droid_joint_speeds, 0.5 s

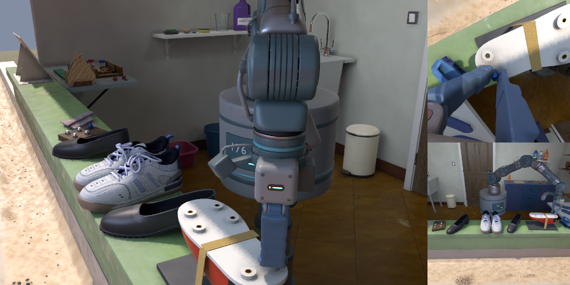R joints -31 56 67 0 57 -87, 626 356 143, -1 -1 -100, -88 -47 1, 13. Torso joints 327. Base. Camera 1060 598 470, -74 -59 -33, -62 79 -1

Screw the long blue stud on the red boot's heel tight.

[-0.02, 0.03, -0.06, 0.00, 0.04, 2.20, 0.90, 0.000, 0.000, 0.000, 0.000]
